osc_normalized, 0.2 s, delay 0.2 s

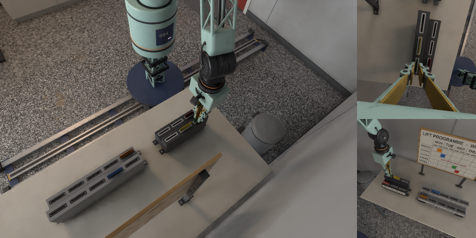R 705 -212 150, 0 0 -100, -100 0 0, 13. Base. Camera 972 -589 971, -33 31 -89, 59 80 6

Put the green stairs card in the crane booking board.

[-0.001, 0.000, -0.002, 0.000, 0.000, 0.000, 0.85, 0.000, 0.000, 0.000]
